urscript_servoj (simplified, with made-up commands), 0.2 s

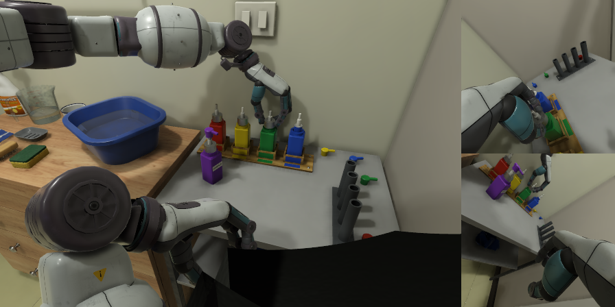R joints 16 -4 -52 138 -67 -115 19, 378 -19 911, 0 -39 -92, 95 -29 12, 50, tips 22 23 154, 30 93 155, 6 93 154. L joints 104 31 -90 69 112 -55 -49, 858 69 940, 1 0 -100, -23 97 -1, 22, tips 21 -35 153, 30 -81 155, 6 -74 154. Torso joints 479. Base. Camera 163 -145 1306, 74 37 -57, 44 -90 -2
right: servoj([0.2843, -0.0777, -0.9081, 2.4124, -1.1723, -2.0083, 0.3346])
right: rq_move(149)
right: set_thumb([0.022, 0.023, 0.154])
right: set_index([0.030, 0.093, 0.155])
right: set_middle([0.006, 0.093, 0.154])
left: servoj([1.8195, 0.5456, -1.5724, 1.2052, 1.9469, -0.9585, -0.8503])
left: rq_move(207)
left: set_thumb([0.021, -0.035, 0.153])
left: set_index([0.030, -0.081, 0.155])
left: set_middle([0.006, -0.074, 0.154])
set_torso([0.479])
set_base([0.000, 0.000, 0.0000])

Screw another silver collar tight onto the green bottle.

right: rq_move(148)
right: set_index([0.030, 0.092, 0.155])
right: set_middle([0.006, 0.094, 0.154])
left: servoj([1.8192, 0.5456, -1.5720, 1.2052, 1.9476, -0.9590, -0.8484])
left: rq_move(239)
left: set_thumb([0.025, -0.052, 0.148])
left: set_index([0.030, -0.067, 0.151])
left: set_middle([0.006, -0.070, 0.152])
set_base([0.000, 0.000, 0.0003])
